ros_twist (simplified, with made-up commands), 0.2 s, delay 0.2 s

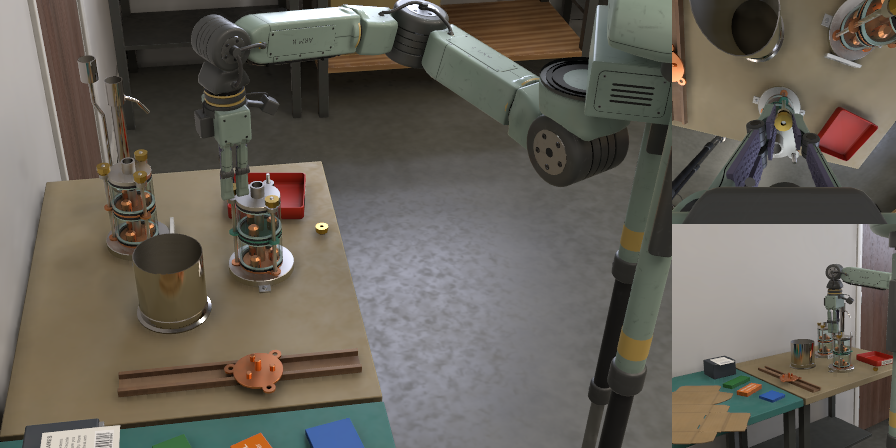R 760 31 177, 0 0 -100, 63 -78 0, 21. Base. Camera 268 1300 1026, 20 -80 -57, -97 -24 0

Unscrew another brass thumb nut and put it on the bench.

twist: {linear: {x: 0.004, y: -0.004, z: 0.052}, angular: {x: 0.00, y: 0.00, z: -0.10}}
gripper: {position: 0.015}
cmd_vel: {linear: {x: 0.000, y: 0.000}, angular: {z: 0.00}}
